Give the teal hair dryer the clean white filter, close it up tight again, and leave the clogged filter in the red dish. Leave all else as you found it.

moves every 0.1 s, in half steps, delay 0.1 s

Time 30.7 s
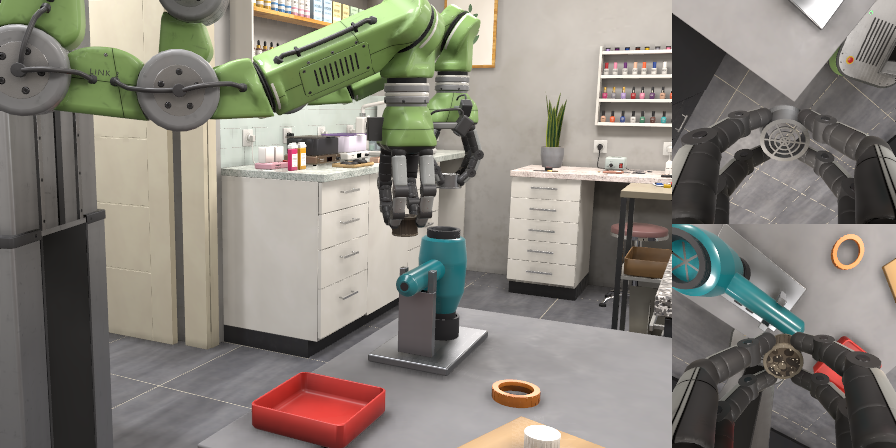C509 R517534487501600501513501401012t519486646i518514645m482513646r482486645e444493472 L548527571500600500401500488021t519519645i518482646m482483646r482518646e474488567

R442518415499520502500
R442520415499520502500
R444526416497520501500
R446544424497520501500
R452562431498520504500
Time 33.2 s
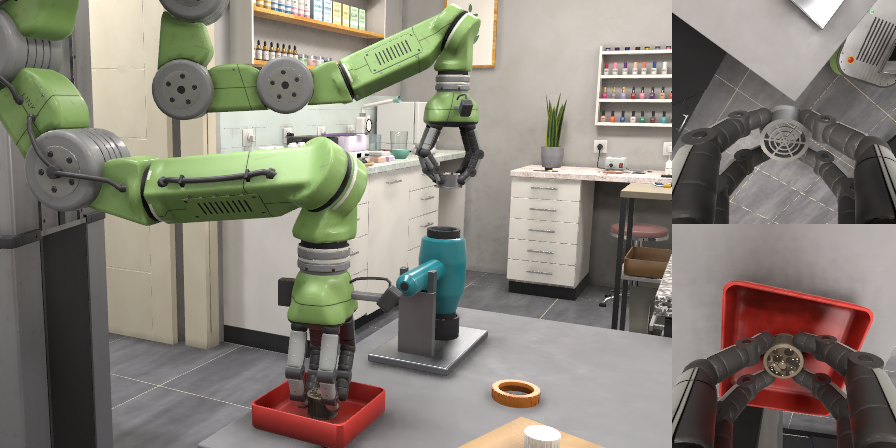C509 R493580449500600500473500404016t519484646i518516645m482516646r482484646e418516469 L548527570500600500401500488021t519519646i518482646m482483646r482518646e474488567

Rt500494500i500506500m500507500r500494500 Li502517493m502515494r502481492
Rt499493500i500507500m500507500r500493500 Li502517493m502515494r502481492
R498496499t499497501i500504501m500504501r500496501 Li502517493m502515494r502481492
R498480499t499497501i500504501m500504501r500496501 Li502517493m502516494r502481492
R500460500 Li502517493m502516494r502481492
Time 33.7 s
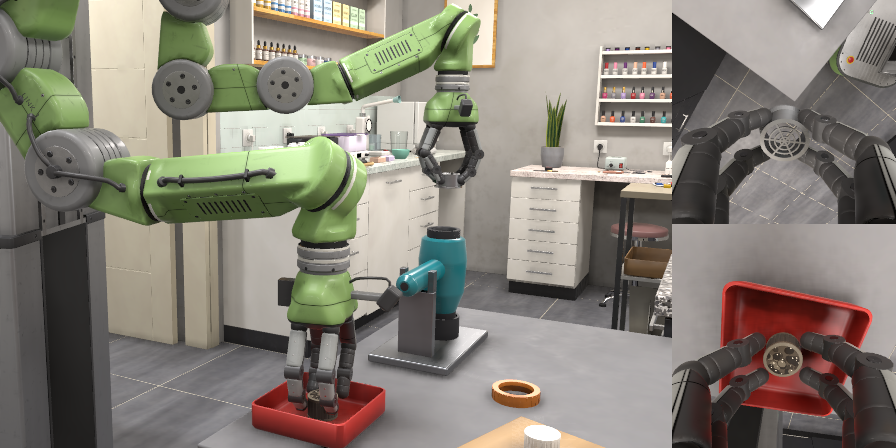C509 R493578449500600500473500404030t518477647i518523646m482523647r482477647e418516469 L548527570500600500401500488021t519519646i518482646m482483646r482518646e474488567

R512438495 Li502517493m502515494r502481492
R527430487 Li502517493m502515494r502481492
R558452469 Li502517493m502515494r502481492
R583480455 Li502517493m502515494r502481492
R596494447 Li502517493m502515494r502481492
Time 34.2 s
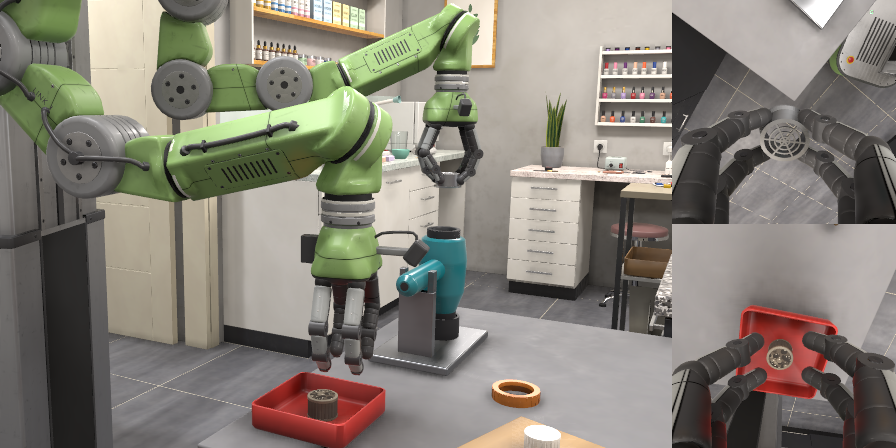C509 R505566443500600500473500404033t518475647i518524646m482524647r482475647e432512465 L548527571500600500401500488021t519519646i518482646m482483646r482518646e475488567

R599496447 Li502517493m502515494r502481492
R599494447 Li502517493m502515494r502481492
R595492449 Li502517493m502515494r502481492
R595492449 Li502517493m502515494r502481492
R590494451 Li502517493m502515494r502481492
